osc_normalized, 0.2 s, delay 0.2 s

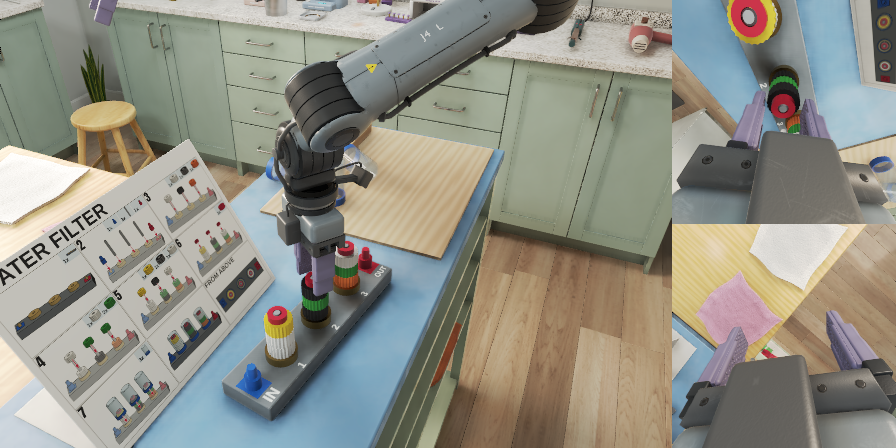R 429 -382 353, 46 -14 -88, -29 -96 0, 94. L 461 303 117, 0 0 -100, -22 -98 0, 43. Base. Camera 839 780 638, -54 -61 -58, -74 67 -1

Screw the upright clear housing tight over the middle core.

[0.000, 0.000, 0.000, 0.000, 0.000, 0.000, -1.00, -0.093, -0.092, 0.103, -0.001, -0.001, -0.079, 0.09, 0.000, 0.000, 0.000]
